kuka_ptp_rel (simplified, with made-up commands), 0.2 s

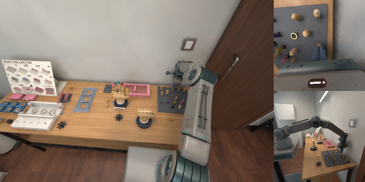R joints 18 68 20 57 -22 58 -88, 730 -100 57, 0 0 -100, 100 1 0, 3. Torso joints 555. Base. Camera 2 158 784, 66 7 -75, 10 -99 0

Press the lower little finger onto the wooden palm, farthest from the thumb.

PTP_REL {A1 0.08, A2 -0.92, A3 0.14, A4 0.13, A5 0.19, A6 0.80, A7 -0.08}
GRIP(0.2)
